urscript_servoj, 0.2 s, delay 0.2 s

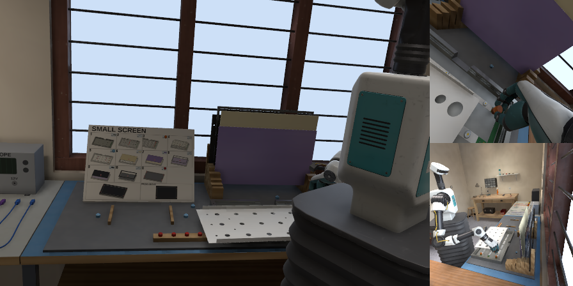R joints -9 30 111 7 -69 38, 402 -397 892, 0 0 -100, 90 -43 0, 8, tips 15 36 124, 25 59 125, 6 58 125, -11 42 56, -22 41 51. Torso joints 440. Base. Camera -351 786 1433, 73 -63 -25, -63 -77 8
servoj([-0.1630, 0.5158, 1.9372, 0.1227, -1.1995, 0.6665])
rq_move(235)
set_thumb([0.015, 0.036, 0.124])
set_index([0.025, 0.059, 0.125])
set_middle([0.006, 0.058, 0.125])
set_ring([-0.011, 0.042, 0.056])
set_little([-0.022, 0.041, 0.051])
set_torso([0.440])
set_base([0.000, 0.000, 0.0000])

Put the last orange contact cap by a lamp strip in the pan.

servoj([-0.3438, 0.4558, 2.0307, -0.0122, -1.1633, 0.7838])
rq_move(255)
set_thumb([0.017, 0.055, 0.117])
set_index([0.022, 0.047, 0.121])
set_middle([0.005, 0.050, 0.122])
set_little([-0.021, 0.040, 0.052])
